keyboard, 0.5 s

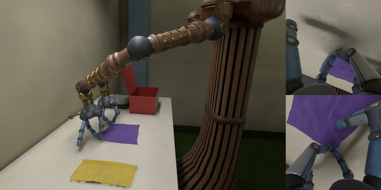R -213 504 1125, 18 98 -5, -94 19 29, 12, tips 0 -18 179, 134 0 167, 0 14 176, -133 0 168. L -252 499 920, 27 95 -14, -84 31 45, 5, tips 0 16 179, 136 0 166, -5 -9 177, -136 0 166. Base. Camera 534, 0 27 96, 100 -2 0

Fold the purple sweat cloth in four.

R> a42 r5 w3 z19 thumb 0 0 -1 index 7 0 -6 ring -9 0 -6 L> a28 r13 w2 z25 thumb 0 2 -2 index 1 0 -1 middle 2 0 0 ring -3 0 -2
